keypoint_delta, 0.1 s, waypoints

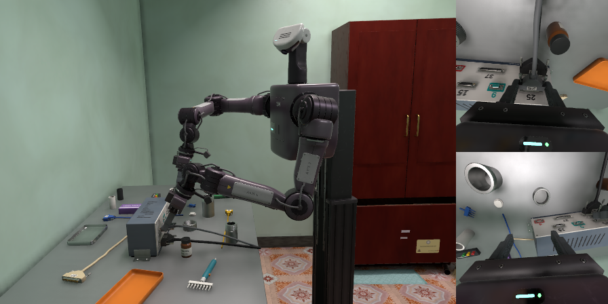R -210 392 1363, -23 97 -10, -2 -10 -99, 79. L -227 465 1124, -50 87 0, -1 -1 -100, 54. Base. Camera 566, -1 19 98, 100 3 0

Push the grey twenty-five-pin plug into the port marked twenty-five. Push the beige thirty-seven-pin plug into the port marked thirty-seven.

R499502500500500500500500500 L483501500490494510490494490 B500500500
